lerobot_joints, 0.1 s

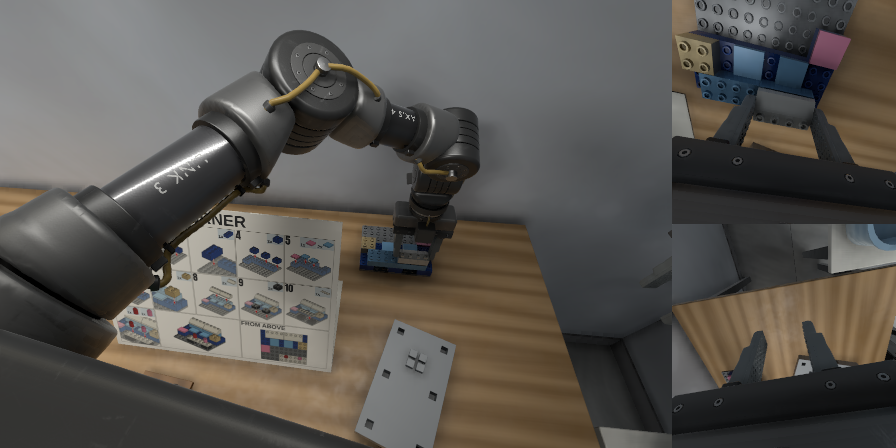R joints 127 53 -124 127 -74 15 57, 418 -359 243, 0 0 -100, -97 -22 0, 42. L joints 94 -14 -125 63 -59 26 0, 529 -44 70, -12 -2 -99, 15 -99 0, 63. Torso joints 718. Base. Head 15 52. Camera 121 19 647, 60 16 -79, 26 -97 0
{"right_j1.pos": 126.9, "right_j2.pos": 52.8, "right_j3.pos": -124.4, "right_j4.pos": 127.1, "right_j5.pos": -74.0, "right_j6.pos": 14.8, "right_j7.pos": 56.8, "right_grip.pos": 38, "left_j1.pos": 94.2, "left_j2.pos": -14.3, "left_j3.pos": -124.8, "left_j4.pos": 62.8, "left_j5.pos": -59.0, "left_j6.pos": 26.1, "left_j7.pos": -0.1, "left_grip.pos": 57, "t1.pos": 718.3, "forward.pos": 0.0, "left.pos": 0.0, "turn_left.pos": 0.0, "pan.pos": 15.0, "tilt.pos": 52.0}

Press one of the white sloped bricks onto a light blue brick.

{"right_j1.pos": 126.8, "right_j2.pos": 52.6, "right_j3.pos": -124.4, "right_j4.pos": 126.6, "right_j5.pos": -74.0, "right_j6.pos": 14.9, "right_j7.pos": 56.5, "right_grip.pos": 38, "left_j1.pos": 93.1, "left_j2.pos": -14.6, "left_j3.pos": -125.6, "left_j4.pos": 61.8, "left_j5.pos": -58.5, "left_j6.pos": 25.9, "left_j7.pos": -0.6, "left_grip.pos": 48, "t1.pos": 717.6, "forward.pos": -0.2, "left.pos": 0.0, "turn_left.pos": 0.0, "pan.pos": 14.9, "tilt.pos": 52.0}
